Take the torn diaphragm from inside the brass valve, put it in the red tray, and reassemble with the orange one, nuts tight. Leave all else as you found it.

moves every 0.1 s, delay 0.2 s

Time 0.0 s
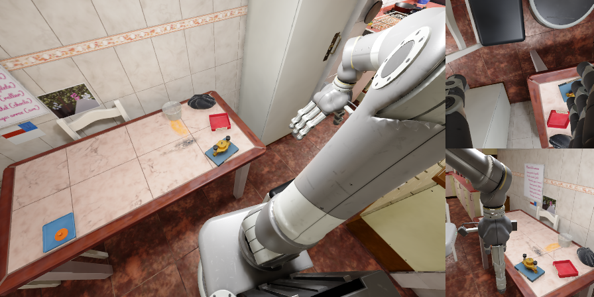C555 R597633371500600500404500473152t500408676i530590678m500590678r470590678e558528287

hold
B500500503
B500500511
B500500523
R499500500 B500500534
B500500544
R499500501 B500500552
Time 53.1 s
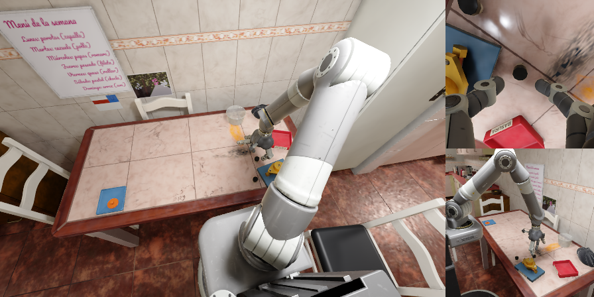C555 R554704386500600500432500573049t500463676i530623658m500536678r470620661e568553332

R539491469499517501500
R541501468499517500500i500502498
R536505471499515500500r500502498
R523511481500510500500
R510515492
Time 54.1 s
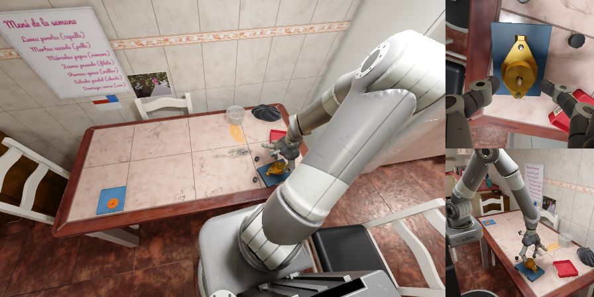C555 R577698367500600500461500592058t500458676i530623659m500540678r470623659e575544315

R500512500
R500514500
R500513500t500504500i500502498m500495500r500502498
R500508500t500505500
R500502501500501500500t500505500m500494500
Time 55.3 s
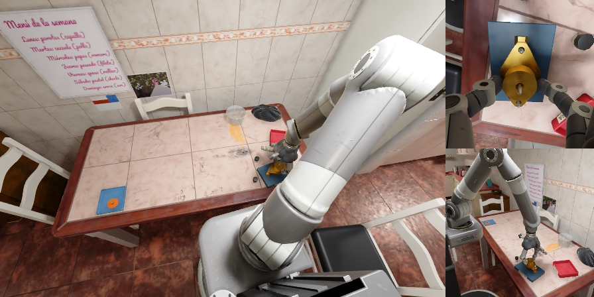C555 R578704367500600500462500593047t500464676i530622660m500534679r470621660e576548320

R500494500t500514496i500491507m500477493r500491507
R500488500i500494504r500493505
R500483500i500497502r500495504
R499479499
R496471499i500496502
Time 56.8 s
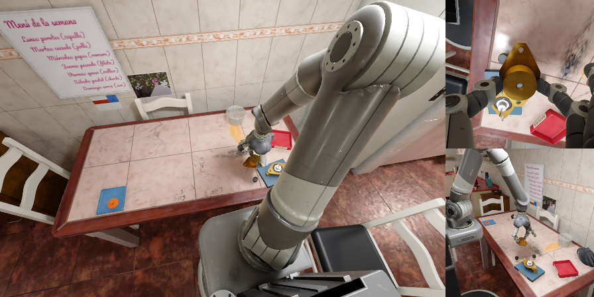C555 R540684364500600500462500593044t500465676i530598675m500533678r470606671e555534309

R488547499
R497549500
R500545500
R501533500
R501520499
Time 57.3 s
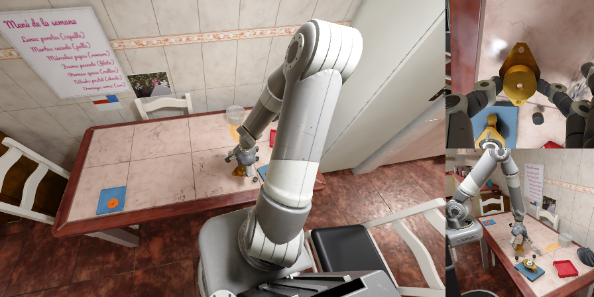C555 R530708363500600499462501593044t500465676i530595676m500533678r470606671e548545331

R501509500
hold
hold
hold
R500501500
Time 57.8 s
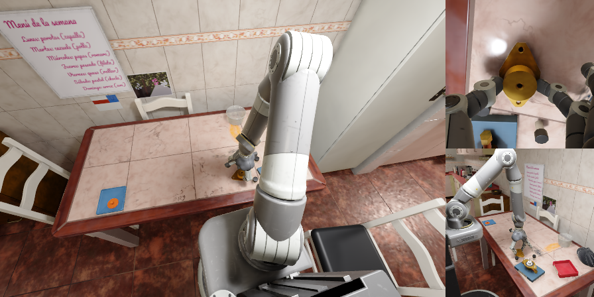C555 R530717364500600500462500593044t500465676i530595676m500533678r470606671e543553340

R500504500
R500505500
R500506499t500511497m500483495r500501499
R500503499500499500500t500504500m500494499
R500500500500498500500t500499500m500501500r500501500
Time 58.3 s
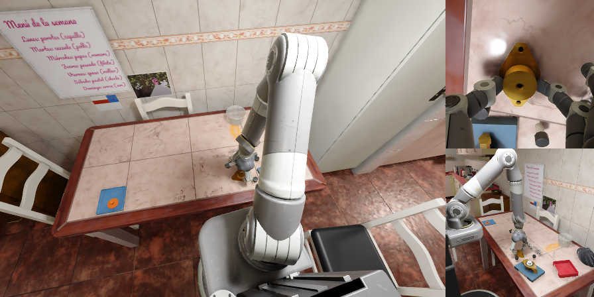C555 R530719364500600500462500593044t500465676i530595676m500533678r470606671e542554341

Rt500498500m500502500
Rt500497500m500503500
Rt500496500m500504500
Rt500495500i500513493m500505500r500510493
Rt500497500i500520489m500503500r500514490
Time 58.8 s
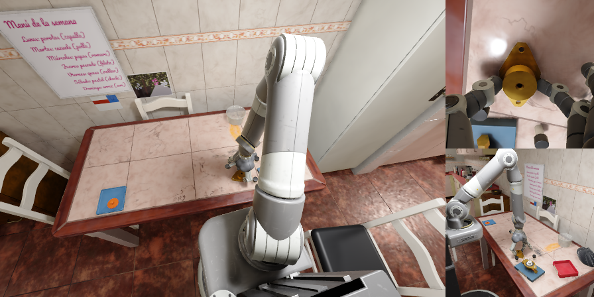C555 R530720364500600500460500592050t500462676i530595676m500536679r470606671e542555342

hold
R500498500i500517489r500510492
R500492500i500511491r500506494
R500484500t500504500i500509492m500495500r500505495e511489487
R500471500t500512500m500488500e517480476
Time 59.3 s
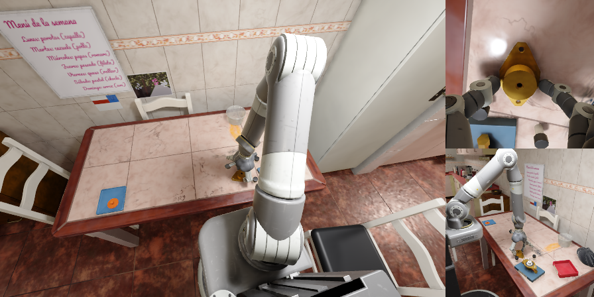C555 R530719364500600500460500592057t500459676i530618662m500539679r470621661e542554342

R501459500t500504500i500504497m500494499r500504497e520474466
R504453499t500502500i500505495r500505496e521471459
R511452500t500505500m500495500e520473456
R525461502t500506499i500501499m500492499r500501499e520480461
R539473503499501500500t500503500i500502499m500498500r500501499e522488469
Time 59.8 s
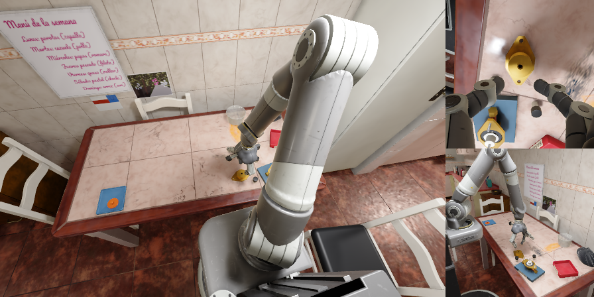C555 R532699364500600501460500592043t500465676i530623659m500532678r470623658e550542327

R548486503t500504499i500501500m500496499r500501499
R552495504t500508498i500495504m500489497r500499501
R553500504t500502500i500499500m500497500r500502498
R553501503500501500500t500506499i500497502m500491498r500499500
R550502503t500498501i500504497m500506502r500503497
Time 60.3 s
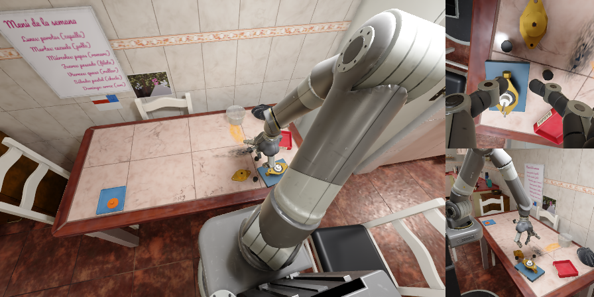C555 R555688365500600500461500592025t500473675i530622659m500521676r470622659e562537311

R544504503r500504496
R528510502m500507502r500503497
R512514500r500503497
R503509501
Rr500503497
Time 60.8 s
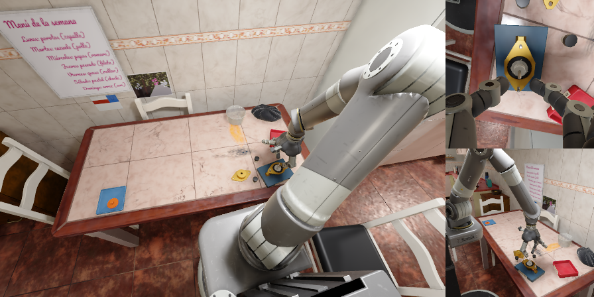C555 R577692367499600500462500592030t500472675i530625657m500525678r470620661e574541310

Rr500503497
Rr500503497
R499501500r500503497
R499505499
R500511499500501500500r500505496
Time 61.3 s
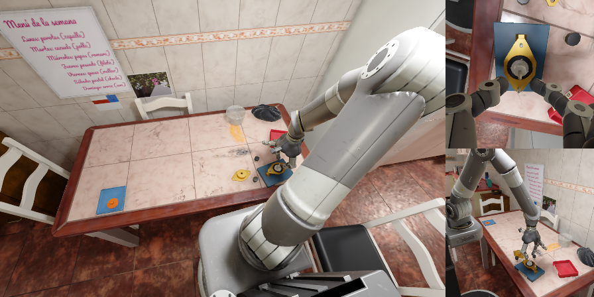C555 R578693367500600500462500592031t500472676i530625657m500526678r470617664e575542312

R500516500
R500519500500501500500
R499517500r500505496
R499514500r500504496
R500512500
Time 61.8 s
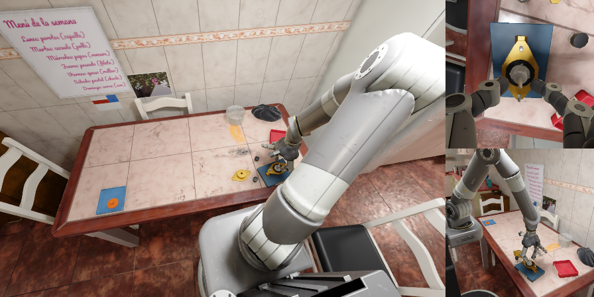C555 R577701367500600500463500593031t500472676i530625657m500526678r470621661e576546316

R500510500t500504500m500496500r500503497
R500505500500499500500m500495500
Rt500504500m500495500
Rt500504500m500495500
Rt500504500m500495500
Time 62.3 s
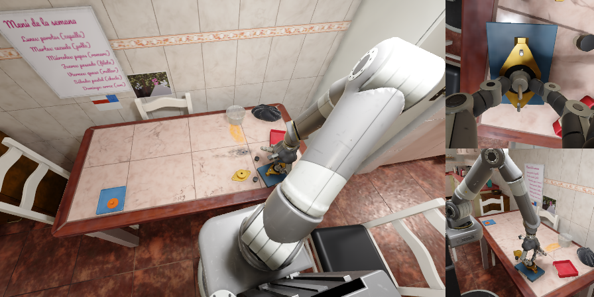C555 R577706367500600500462500593025t500475676i530625657m500523678r470621661e577549321

Rt500499500m500498499
Rt500503499i500499501m500494498r500503497
Rt500506498i500495504m500489496r500499501
Rt500509497i500491508m500487495r500495504
R500499500r500493506
R500494500t500509497i500492506m500487495r500492506e502497494
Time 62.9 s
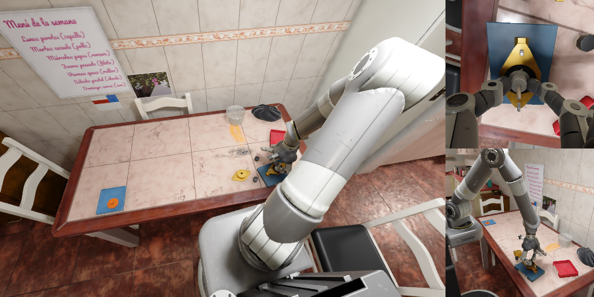C555 R577706367500600500462500593020t500476676i530622660m500519678r470619662e577549321

R499489501i500492506r500493505e501494491
R497485507i500492506r500495503
R493485517500499500500i500492505
R487491532t500507498i500495503m500489497r500501499
R482499544t500505499i500499501m500494498
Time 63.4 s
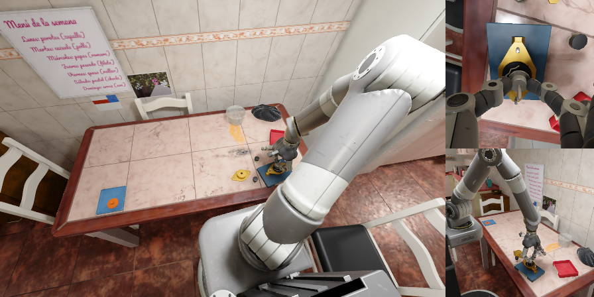C555 R576701369500600500462500593019t500477675i530610669m500519678r470606672e577547318

R481509548t500504499i500499500m500495498r500507495
R482519543i500500499r500508494
R487531530i500501499m500492498
R493539517t500505498i500497501m500491497r500507495
R497534507t500506498i500493503m500490497r500505497
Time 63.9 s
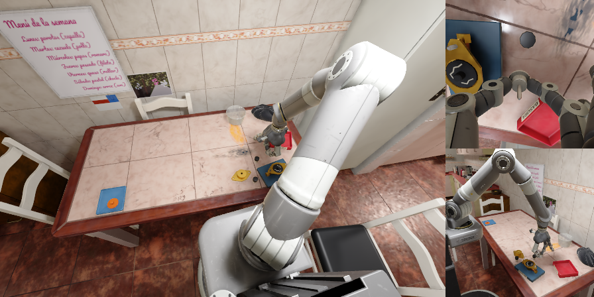C555 R567705391500600499462501592020t500477676i530605671m500520678r470604673e574555331

R500523501t500507498i500493504m500488496r500504497e503515511
R501511499t500508497i500493504m500487495r500503498
Ri500495503
Rt500507498i500495502m500489496r500497502
Rt500504499i500498501m500493498r500497502
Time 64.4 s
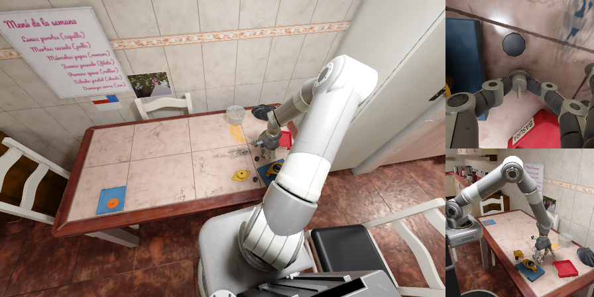C555 R566719394500600499462500592019t500477675i530598675m500519678r470608670e574567341

R500500499t500503499i500503498m500494498r500500499
R500503499i500506497r500503498
R500506500i500507496
R500507500i500506497r500499500
R500506500t500503499i500503499m500496498r500499500
